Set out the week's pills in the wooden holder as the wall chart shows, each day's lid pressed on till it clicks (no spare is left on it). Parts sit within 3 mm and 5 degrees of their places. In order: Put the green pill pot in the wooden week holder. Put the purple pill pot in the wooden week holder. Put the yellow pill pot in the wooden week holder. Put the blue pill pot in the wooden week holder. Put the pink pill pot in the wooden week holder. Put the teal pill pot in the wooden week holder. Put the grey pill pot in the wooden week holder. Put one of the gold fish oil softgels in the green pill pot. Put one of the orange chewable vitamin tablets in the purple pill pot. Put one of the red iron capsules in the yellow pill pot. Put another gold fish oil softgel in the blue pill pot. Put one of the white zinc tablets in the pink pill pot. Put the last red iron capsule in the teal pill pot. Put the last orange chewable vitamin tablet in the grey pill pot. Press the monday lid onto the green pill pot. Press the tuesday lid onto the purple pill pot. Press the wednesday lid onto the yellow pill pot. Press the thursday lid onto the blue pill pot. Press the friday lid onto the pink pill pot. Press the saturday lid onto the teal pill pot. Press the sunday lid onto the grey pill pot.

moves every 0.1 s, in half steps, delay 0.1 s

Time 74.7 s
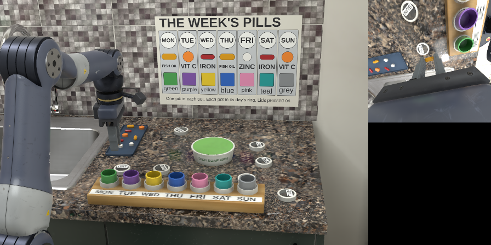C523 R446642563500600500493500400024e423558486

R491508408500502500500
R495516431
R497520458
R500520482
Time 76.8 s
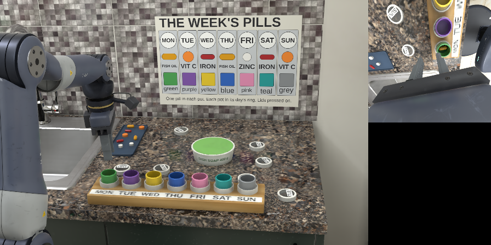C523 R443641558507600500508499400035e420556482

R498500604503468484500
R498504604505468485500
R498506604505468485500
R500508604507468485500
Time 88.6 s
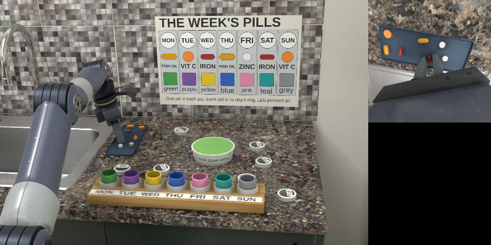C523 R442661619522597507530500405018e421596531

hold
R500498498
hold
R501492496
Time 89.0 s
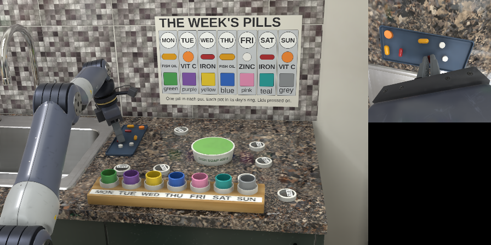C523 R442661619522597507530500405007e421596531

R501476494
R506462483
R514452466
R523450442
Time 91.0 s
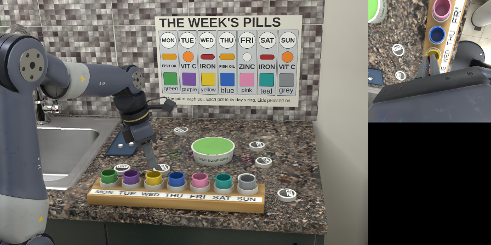C523 R472643538522597506528500404007e422553468

R503514495
R500510498
hold
hold
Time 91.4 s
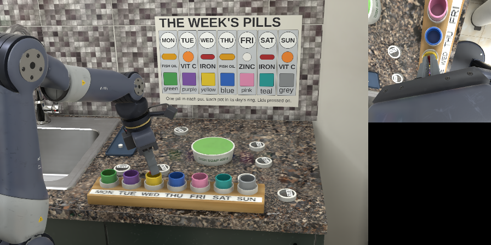C523 R473646537522597506527500404007e422553468

hold
hold
hold
R500500502
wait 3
R500500498500500500527
hold
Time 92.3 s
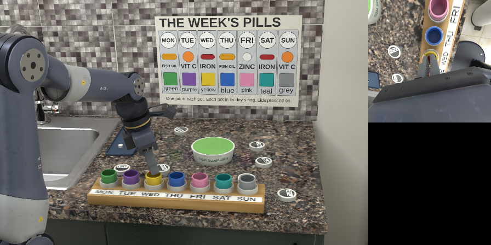C523 R473646538522597506527500404007e422553468

hold
hold
hold
hold
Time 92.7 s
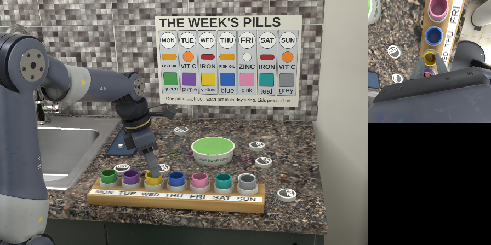C523 R473646537522597506527500404034e422553468

R500494500
R500484502
R495478515500500498500
R487474540501502494500
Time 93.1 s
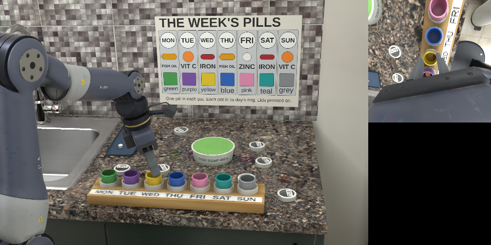C523 R473644538522597506527500404034e422553468

R481478568502506492500
R474486589502506490500
R470494600503506486500
R469498604505508487500
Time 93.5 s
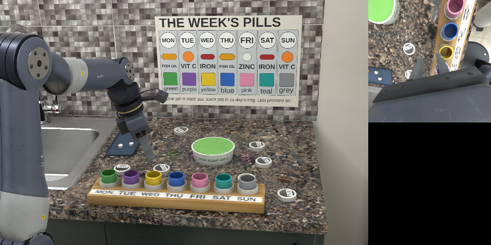C523 R469640551528596506524499403034e423554475

R469502604505508487500
R470504602503508484500
R467508603503508484500
R469510604503508484500
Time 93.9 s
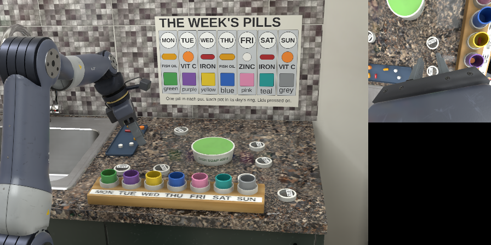C523 R461641577540591506517499401034e422563497

R471512602503508484500
R470516598503508484500
R470520600503508484500
R470522600503508486500
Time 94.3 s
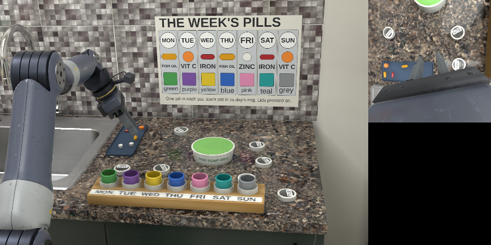C523 R455643597550587505511499401034e419573513

R474522589503506488500
R480524573502504490500
R484522554502502492500
R490520537501502494500
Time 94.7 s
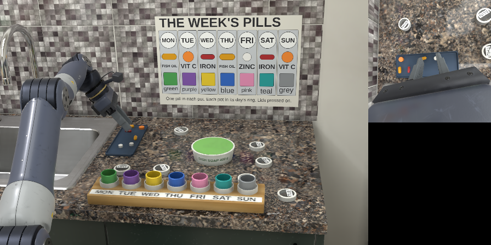C523 R449650619558581503506499400034e414600534

R496512520
R499504506
R500498500
hold
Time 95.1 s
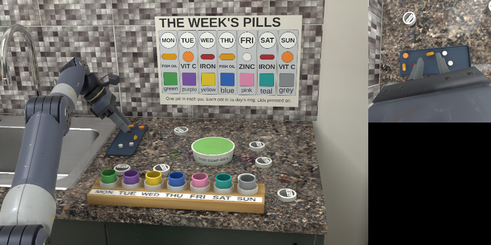C523 R447652623560580503505500400034e413606537

hold
R509506498500500498497
R516516500500498498497
R520522500
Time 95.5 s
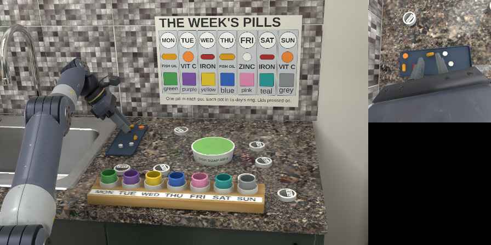C523 R448653623561580503505500400031e413606537

R523524499
R521522498
R517518498
R511512498
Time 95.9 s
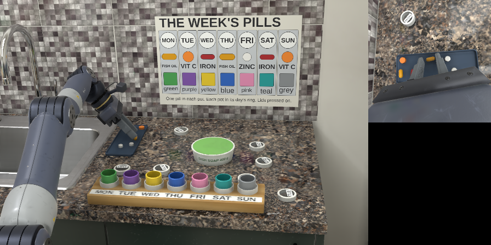C523 R453658623560580503506499400031e416606537

R508508500
R504504499
hold
hold
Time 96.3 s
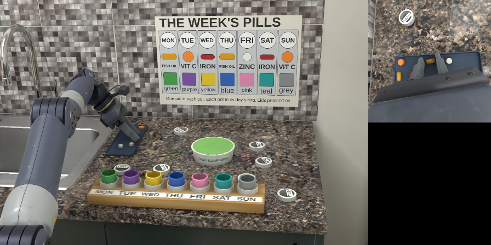C523 R454660624560580503506499400031e416607537

hold
hold
hold
R501496496
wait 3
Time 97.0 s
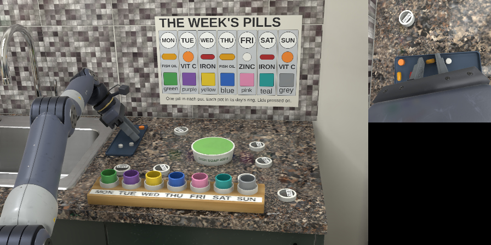C523 R454660623560580503506500400031e416606537

R502500498500498500469
hold
hold
hold
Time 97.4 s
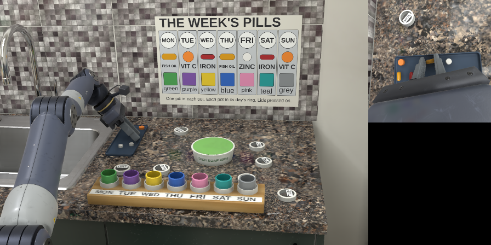C523 R454660623560580504507500400024e417606537

R501490496
R501476494
R505464485
R514456466
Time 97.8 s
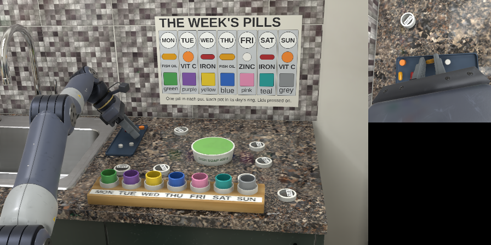C523 R454657623560580504507499400024e417605536

R522452445
R529452422
R532462411500500502500
R535468405
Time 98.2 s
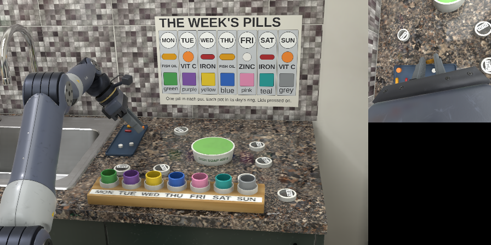C523 R460647607560580505508500400024e419583522

R537474404
R535476405500500500500
R535480403500498500500
R535482403
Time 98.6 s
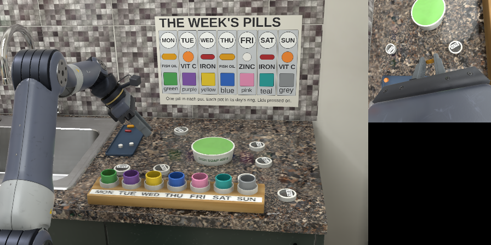C523 R467642589560580505508500400024e421570509

R537484404
R537488404
R537492404498500500500
R535492403
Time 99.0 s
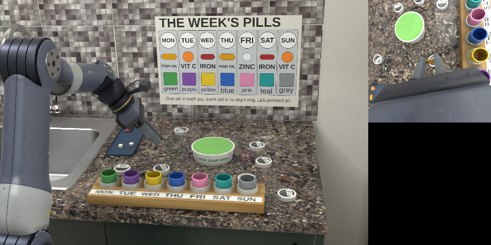C523 R475640568560580506509500400024e422560491

R535496403500498500500
R538500402
R535506407
R531512417
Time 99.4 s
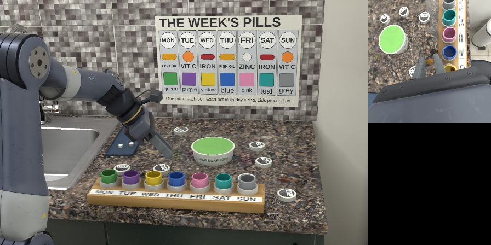C523 R483640546560580506510500401024e422554475

R524516438
R514516464
R506516483
R503514495
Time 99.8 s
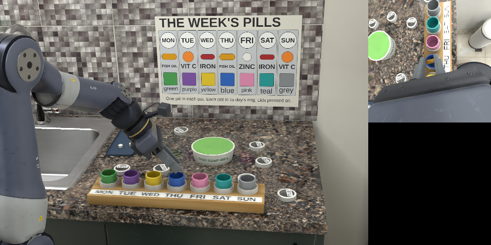C523 R488644535560580506510500401024e421553467

R500510498
R500504500
hold
hold
hold
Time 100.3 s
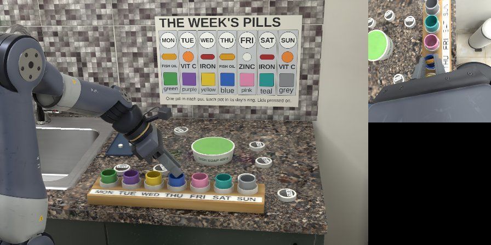C523 R488645535560580506510500400024e421553468

hold
R500500502
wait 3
R500500500500500500511
hold
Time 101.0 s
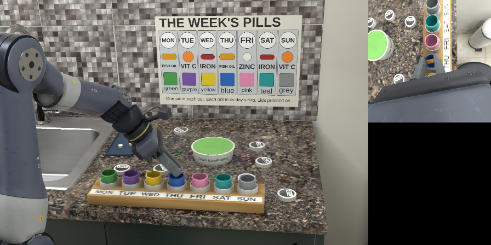C523 R488645535560580506510500400025e421553468

hold
hold
R500494500
R500486500
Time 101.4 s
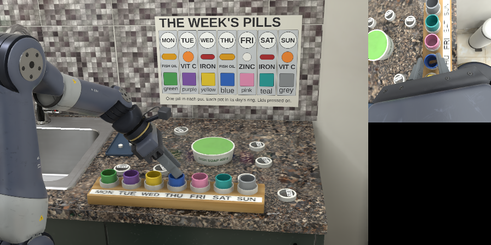C523 R488645535560580506510500400035e421553468

R493478513499500504500
R483476533498502508500
R473480558499502512500
R463486578498504518500
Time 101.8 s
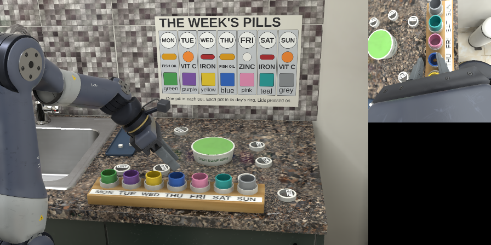C523 R486641539558582505509500400035e421553469

R456494589499504522500
R455500593499504522500
R455504595499504524500
R455508595499504524500
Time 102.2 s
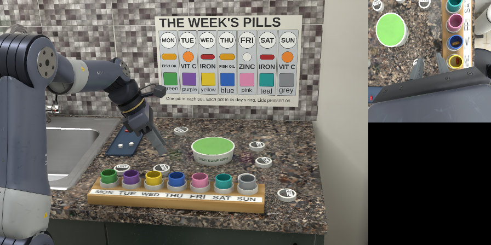C523 R477639557545589503506500400035e424557482

R455510593501506525500
R456512591501506525500
R453514592501504525500
R453516594501504525500
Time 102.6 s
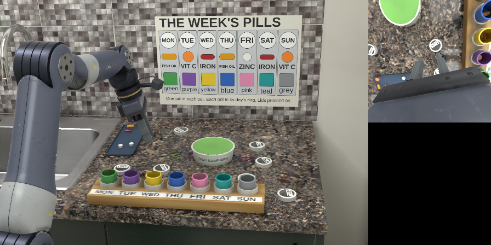C523 R467641578528596500502499400035e427565500

R456518591501504523500
R456522589501504523500
R460524581502504521500
R467524568503504515500
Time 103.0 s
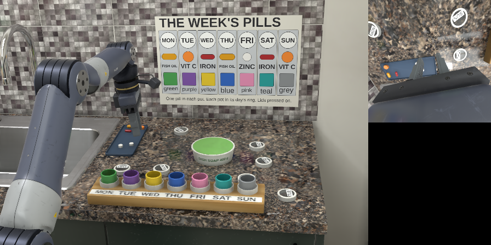C523 R456646599510599499499499400035e430580518

R477520550502502511500
R484518533502502509500
R492512519
R496504507
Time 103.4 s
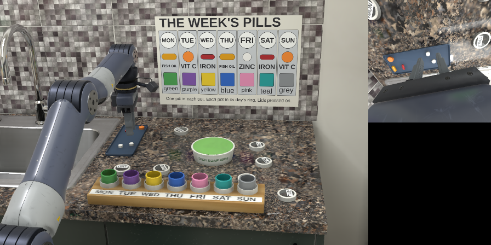C523 R450651612501600500496500400035e431596530

hold
hold
hold
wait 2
R501498496
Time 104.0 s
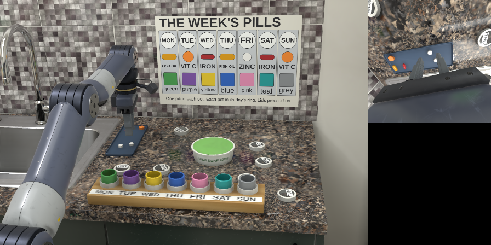C523 R450651612500600500496500400035e431596530

hold
hold
hold
R500510498500500502488
R500522498
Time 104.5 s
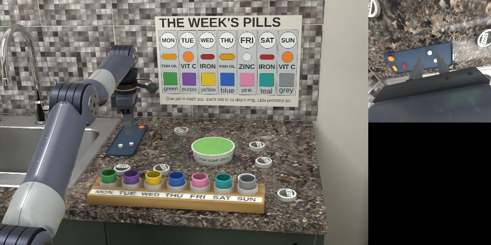C523 R450651612500600500496500400034e432596530

R500534498500500500500
R500534500
R500528498
R500520498
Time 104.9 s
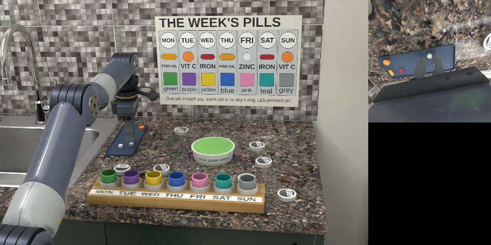C523 R450658612500600500496500400023e432596530

R500512498
R500508498
hold
R500500498
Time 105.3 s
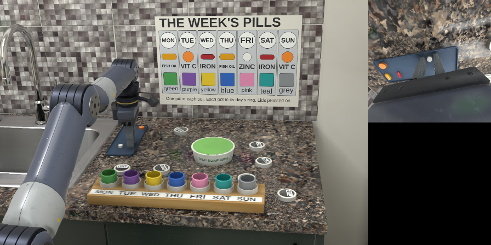C523 R450662612500600500496500400023e432597530

hold
hold
R500498498500500500478
hold
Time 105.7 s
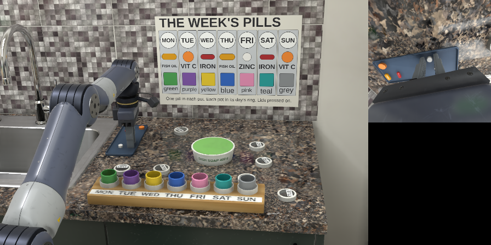C523 R450662612500600500496500400023e432596530

hold
hold
R500496498
R500484498
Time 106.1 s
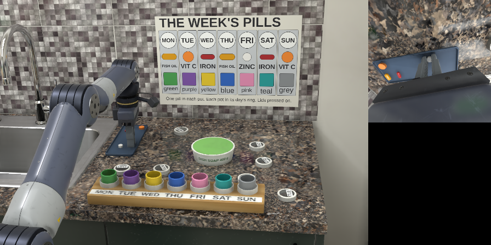C523 R450662612500600500496500400013e432597530

R504470493
R513458476
R525454458
R538454441
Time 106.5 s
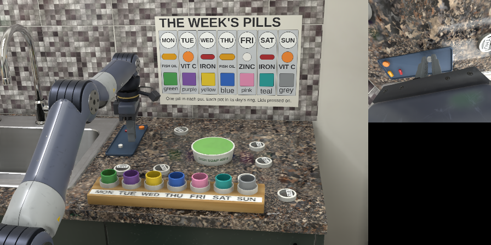C523 R452655609500600500496500400013e432593528

R547458426500502500500
R553464417
R553472415
R554476413
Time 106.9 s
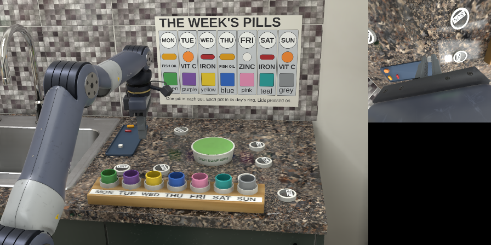C523 R463647593500600500495500400013e435579515

R554478413498502500500
R554480412
R554484413
R554488412
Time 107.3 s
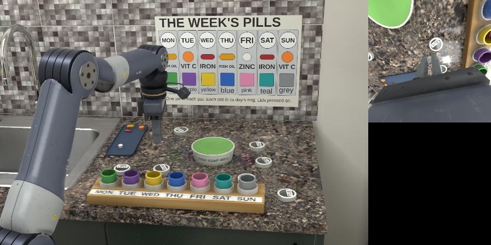C523 R475643574500600500494500400013e437569502

R554490412500502500500
R556492412
R556494412
R556498412
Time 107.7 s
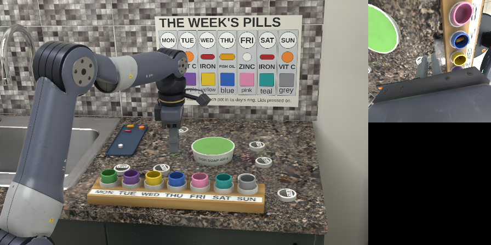C523 R487641555499600500494500400013e439563490

R553502415498502498500
R549510418
R541516433
R528518455
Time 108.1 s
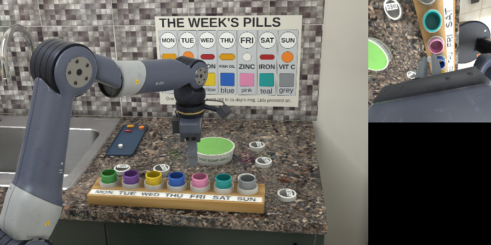C523 R498643537500600500493500400013e440560481

R513516478
R504514493
R500512498
hold
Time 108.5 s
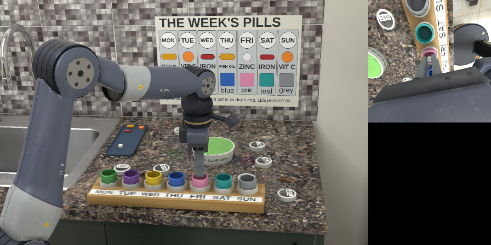C523 R501646533500600500493500400013e442560479

R500502498
hold
hold
R498498500
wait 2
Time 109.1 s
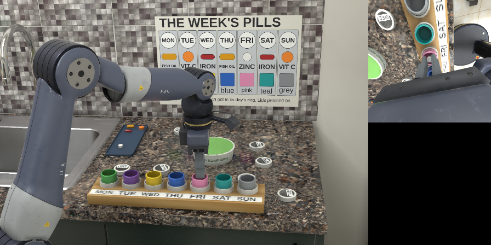C523 R501647533500600500493500400013e442560479

R498500502
hold
R498500500
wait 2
R500498498500500500522
